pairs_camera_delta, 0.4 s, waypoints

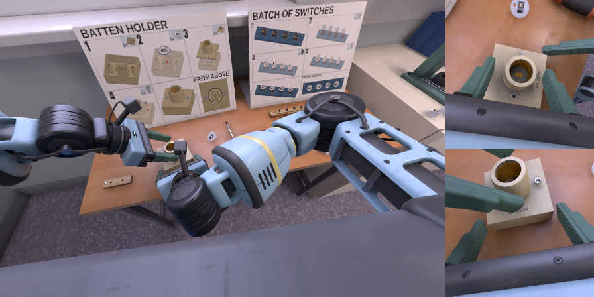R -124 51 439, -37 -21 90, 87 -40 27, 96. L -150 -2 433, 59 13 80, 48 73 -48, 66. Camera 425, 0 -54 -84

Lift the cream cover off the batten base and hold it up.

R: position x=+0 y=+5 z=+8 rotation rx=+0.0 ry=+0.0 rz=+0.0 | L: position x=+5 y=+4 z=+11 rotation rx=+0.1 ry=+0.0 rz=-0.1
